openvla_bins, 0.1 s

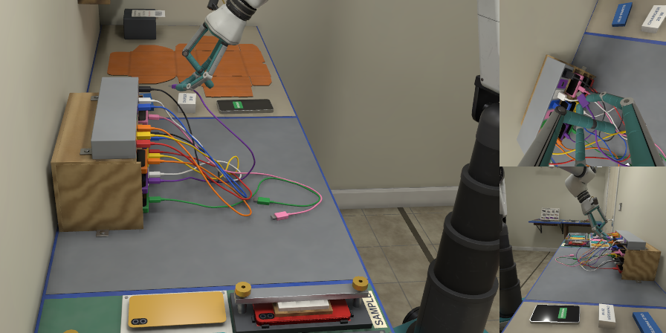R -151 -177 1375, -61 68 40, 79 53 31, 39, tips 0 53 154, 12 7 198, -11 -1 196. Base. Camera 1596, 5 -86 -50

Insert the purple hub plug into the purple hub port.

122 131 128 129 124 123 36 128 128 128 128 128 128 128 128 128 128 128 128
